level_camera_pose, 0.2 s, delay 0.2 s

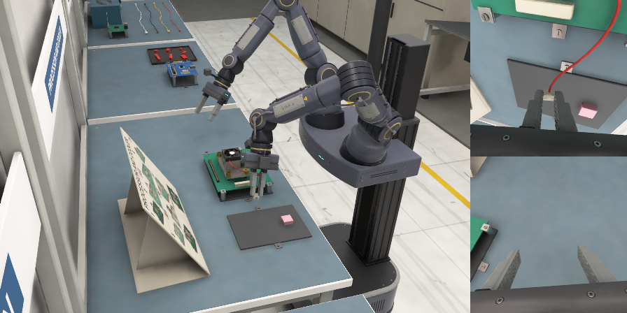R -118 792 1626, -50 77 -40, -63 0 78, 78. L 69 835 1166, -9 88 -47, 94 23 24, 15. Base. Camera 908, 0 52 86, 100 0 0
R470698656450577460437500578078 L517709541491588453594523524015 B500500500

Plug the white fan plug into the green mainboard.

R470698657 L525703563472592473567539563000
